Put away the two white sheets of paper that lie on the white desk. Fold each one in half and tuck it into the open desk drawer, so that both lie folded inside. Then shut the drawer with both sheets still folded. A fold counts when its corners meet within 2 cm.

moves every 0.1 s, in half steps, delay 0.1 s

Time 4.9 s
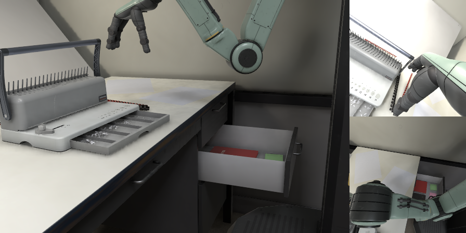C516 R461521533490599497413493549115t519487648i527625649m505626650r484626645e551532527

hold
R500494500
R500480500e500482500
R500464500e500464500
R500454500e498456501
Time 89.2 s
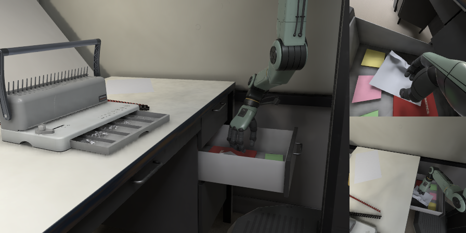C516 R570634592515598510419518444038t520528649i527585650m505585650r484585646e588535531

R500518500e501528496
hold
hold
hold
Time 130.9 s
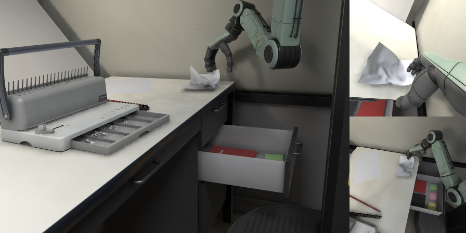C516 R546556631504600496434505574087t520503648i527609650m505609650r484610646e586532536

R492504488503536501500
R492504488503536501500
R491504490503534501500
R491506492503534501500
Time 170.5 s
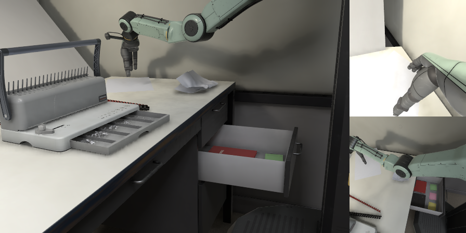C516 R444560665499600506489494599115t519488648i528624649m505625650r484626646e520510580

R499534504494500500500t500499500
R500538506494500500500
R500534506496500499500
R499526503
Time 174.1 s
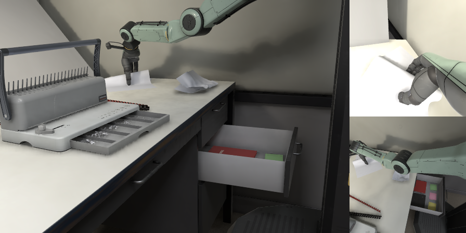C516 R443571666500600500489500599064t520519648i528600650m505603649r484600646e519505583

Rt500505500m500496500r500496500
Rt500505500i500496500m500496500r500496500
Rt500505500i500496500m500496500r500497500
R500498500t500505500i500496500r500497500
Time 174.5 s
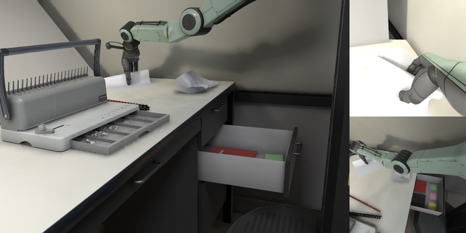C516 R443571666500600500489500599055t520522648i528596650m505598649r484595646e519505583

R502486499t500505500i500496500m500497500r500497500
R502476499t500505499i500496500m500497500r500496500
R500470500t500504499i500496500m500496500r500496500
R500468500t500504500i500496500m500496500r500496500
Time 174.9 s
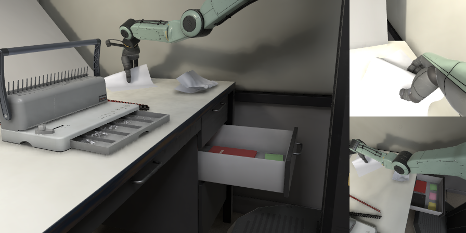C516 R444567666500600500489500599045t520528648i527591650m505594649r484590646e519506583

R499470498502500499500t500503500
R503464497504500501500t500503500i500497500m500497500r500497500
R507448496509500501500t500504500i500497500m500497500r500497500
R510436492511500501500i500497500m500497500r500497500
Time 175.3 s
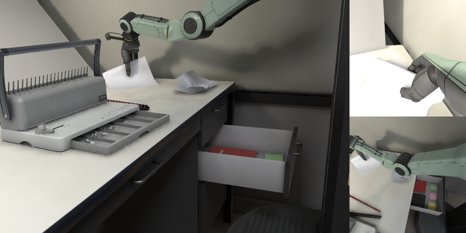C516 R444558665499600504489495599038t520532648i527587650m505590649r484587646e521510581

R510432492513500500500t500503500i500497500m500497500r500497500
R512432492515500499500t500503499i500497499m500497500r500497500
R513432494515500499500t500503499i500497499m500497500r500497500
R513432494513500502500t500503500i500497500
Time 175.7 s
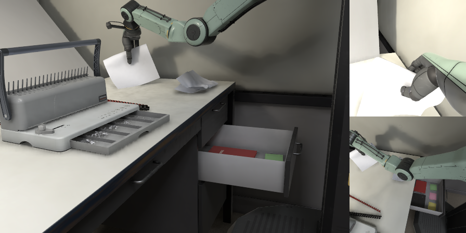C516 R447543664498599515489485598030t520536647i527583649m505586649r484583646e522515577

R510430492513500502500t500502500r500498500
R510438492513500500500t500502500m500499500
R508448493510500499500t500502500i500498500m500498500r500498500
R505466496508500499500t500502500m500497500r500498500
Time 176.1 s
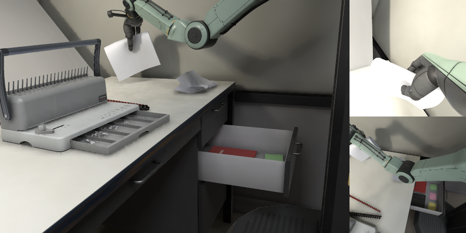C516 R449529663497597525489475596026t520538647i527582650m505585649r484581646e522517575

R502486499t500502500i500498500r500498500
Rt500502500i500498500m500498500r500498500
Rt500502500i500498500m500498500r500498500
Rt500502500i500498500r500498500
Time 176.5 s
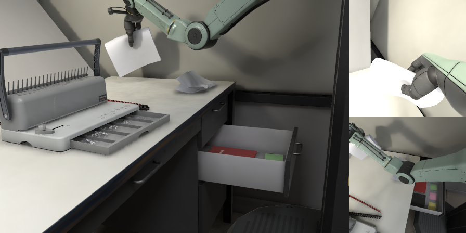C516 R449527663497596526489473596021t521540647i527579650m505582649r484579646e523517575

Rt500503500i500498500m500498500r500498500
Ri500498500m500498500r500498500
Rt499503499i500497499m500498500r500498500
Rm500498500r500497500
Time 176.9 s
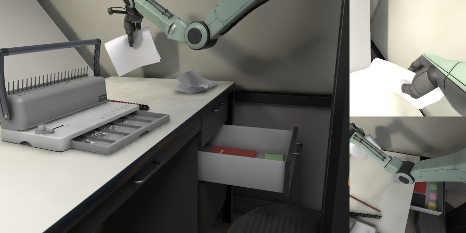C516 R449527663497596526489473596016t521543647i527577649m505579649r484576646e522517575

Rm500498500
Rt500501500i500499500
hold
hold
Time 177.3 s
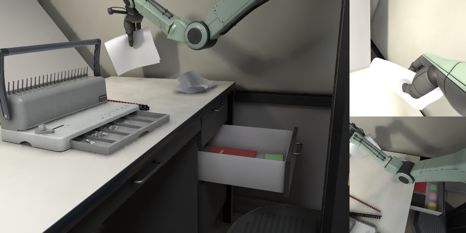C516 R449527663497596526489473596013t520544647i527575649m505578649r484574646e522517575

Rt500501500i500499500
Rm500499500r500499500
R500496500t500501500i500499500
R500486500t500501500i500499500e498484501
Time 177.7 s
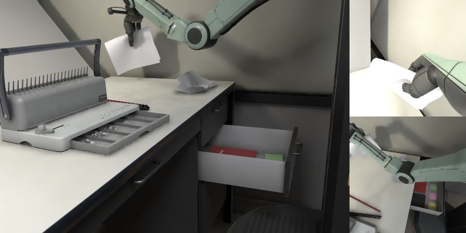C516 R449527663497596526489473596012t520545647i527574649m505577649r484573646e522517575

R500470500m500499500e498468501
R500456500t500501500i500499500r500499500e498456501
R502448499t500501500i500499500e496452501
R500446500m500499500e497452503
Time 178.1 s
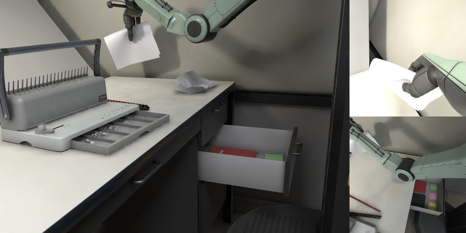C516 R449518663497596526489473596010t520546647i527574649m505576649r484573646e522508575

R500454500t500502500i500498500e498456501
R500466500r500499500e500460500
R500478500m500499500e501468497
Ri500499500r500498500
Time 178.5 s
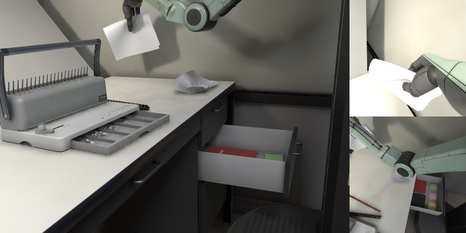C516 R449509663497596526489474596007t520547647i527572649m505575649r484572646e522499575

hold
Rt500499500
Rt500498501i500501500
Rt500497501
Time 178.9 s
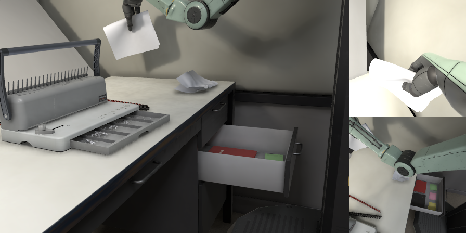C516 R449510663497596526489474596008t520546647i527572649m505575649r484570646e522499575

hold
R506500498498500501500t500498500
R525502492496496499500
R548506486493488498500i500501500
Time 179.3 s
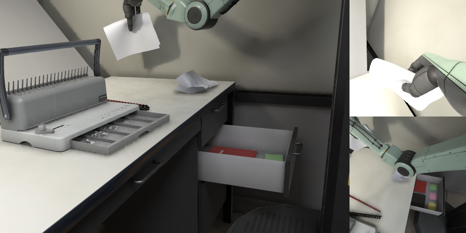C516 R451510662497597525488475596011t520543648i527573649m505575649r484570646e524501575

R574510482491482499500
R592508478490478501500t500502500i500499500
R602506477489476504500t500504499i500498500m500499500
R604502478490476503500t500505499i500497500
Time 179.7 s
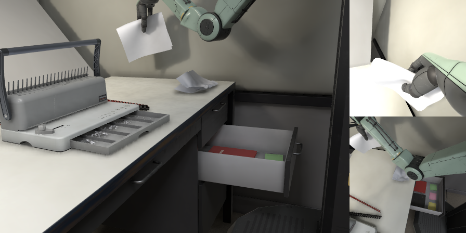C516 R470511657492598518473481594010t520544648i527573649m505574649r484570646e538513574

R606496478495476504500t500503499
R608492477496476506500t500499500i499500500
R608490477497476505500t500498501i500501500r500499500
R606488476501478504500t500497501m500501500
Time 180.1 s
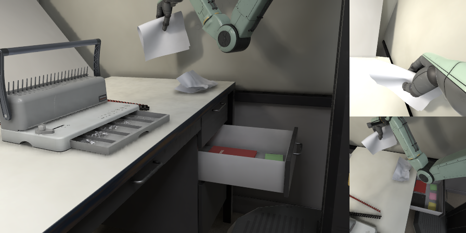C516 R493510652485598514457481588008t520546647i527572649m505574649r484570646e555522572

R605488474503478503500
R604488472504478505500i500501500
R605490468506480504500t500499500
R605492466507482502500
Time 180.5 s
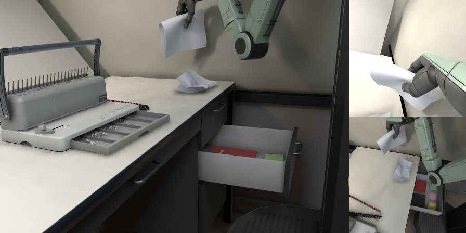C516 R516507646479596516444475579011t520544648i527573649m505575649r484569646e570528568

R601496463507482502500
R600500459509482501500
R600506457508482499500
R597510456508484499500
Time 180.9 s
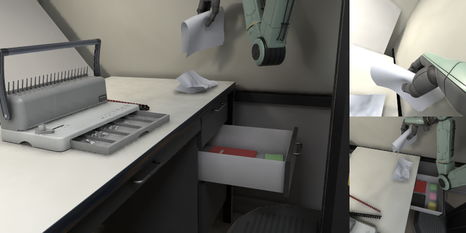C516 R539507637475595521434468568012t520543648i527573649m505575649r484569646e583533559

R594518454506484500500t500501500
R590526454506484498500
R586538453506486498500
R582548454504486499500
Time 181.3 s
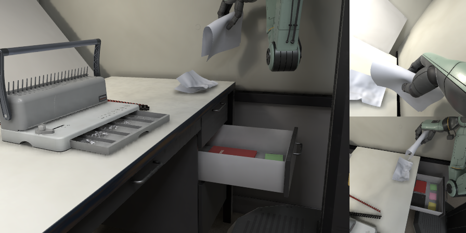C516 R558512627472593524427464558011t520544648i527573649m505575649r484569646e590536545

R578562455502486499500
R571574460501486502500t500499500
R558584464501486504500
R548592467499486504500
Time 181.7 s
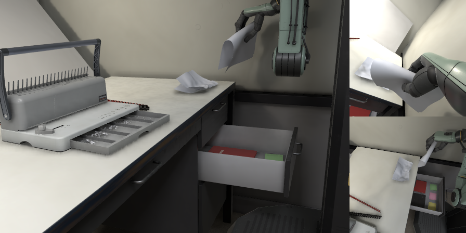C516 R574527618467592524422460549012t520543648i527573649m505575649r484569646e588537531

R538598469497486505500
R529602472499486504500t500501500
R518604473500486506500
R508604472498486507500i500499500
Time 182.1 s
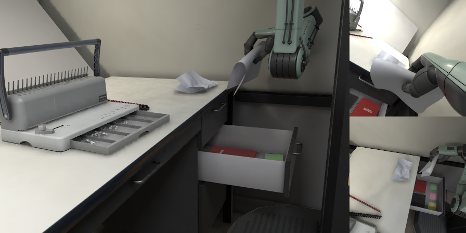C516 R580549611460589520420455540012t520543648i527573649m505575649r484569646e584537524

R501604472498486507500
R495602472500486506500
R491600471502486506500
R486600471502486506500i500501500
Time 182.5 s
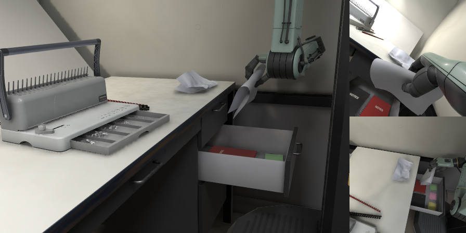C516 R578572604452586516419450531011t520543648i527573649m505575649r484569646e582537521

R482600472501486508500t500499500
R479600475501484508500
R479594482502484508500
R480588485504486507500
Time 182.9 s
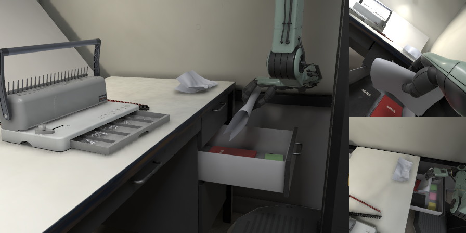C516 R574594599444582511420443520013t520542648i527574650m505575649r484569646e585537525

R485578492504488505500t500501500i500499500
R487564500503490503500t500502500
R491548505503492503500
R496536508503494501500t500501500
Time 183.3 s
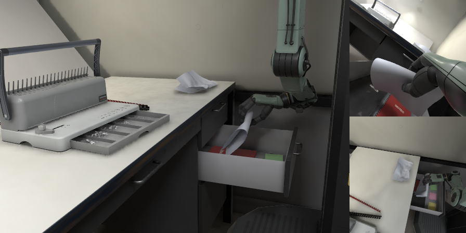C516 R570609598439579509422439512011t520543648i527573650m505575649r484569646e590537533

R499520504500496500500
R498506501500498500500t500499500
hold
Ri500501500
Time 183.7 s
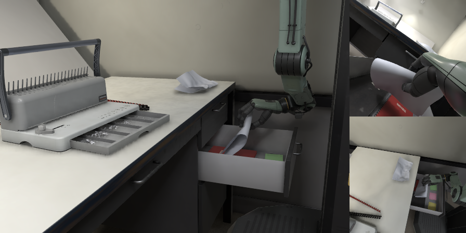C516 R570612599439579508422438510012t520543648i527573650m505575649r484569646e592537536

hold
hold
hold
hold
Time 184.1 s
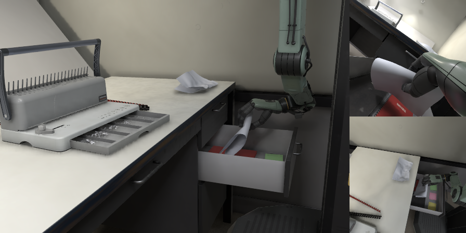C516 R570612599439579508422438510012t520543648i527574650m505575649r484569646e592537536

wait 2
R494520502499500498500
R488542502499500496500
R484554503501500496500
R482558502500500494500
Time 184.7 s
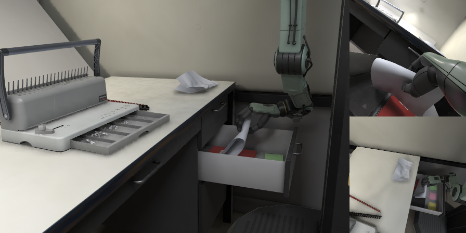C516 R568620599440580508421440510012t520543648i527574650m505575649r484569646e594536541

R482558502498500488500
R486554502499500484500
R492546502499500477500
R495540504498502473500
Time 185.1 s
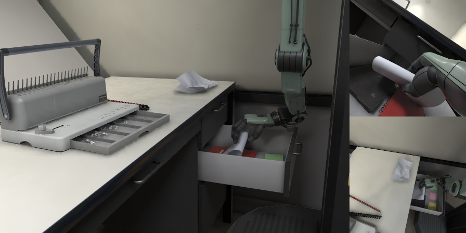C516 R565632600450587506414450511012t520543648i527574650m505575649r484569646e595536544

R495536504496502470500
R496536501496500468500
R498530501497500472500
R498522501498500473500
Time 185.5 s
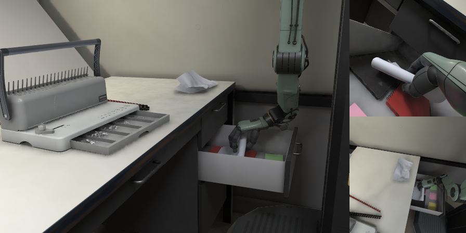C516 R565641600471596503405471512013t520543648i527574650m505575649r484569646e591537540

R500518500498500473500
R499518498497502472500
R498516501497502472500
R498512501498500475500
